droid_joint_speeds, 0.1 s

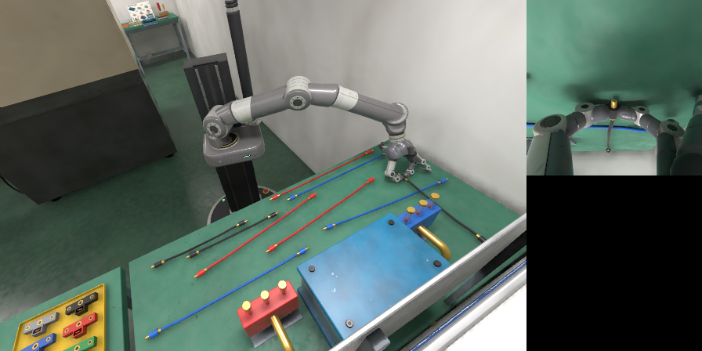R joints -66 65 14 51 -59 64 -30, 409 740 7, 43 14 -89, -25 97 3, 10, tips 0 -19 157, 30 127 155, 0 14 160, -30 106 172. Torso joints 682. Base. Camera 1048 115 811, -72 3 -70, 16 98 -12

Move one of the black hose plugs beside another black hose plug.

[0.00, -0.19, 0.00, 0.01, 0.03, 0.18, -0.17, 1.00, 0.000, 0.000, 0.000, 0.000, 0.000, 0.000, 0.000, 0.000, 0.000, 0.000, -0.036, 0.015, 0.000, 0.000, 0.000, 0.00]
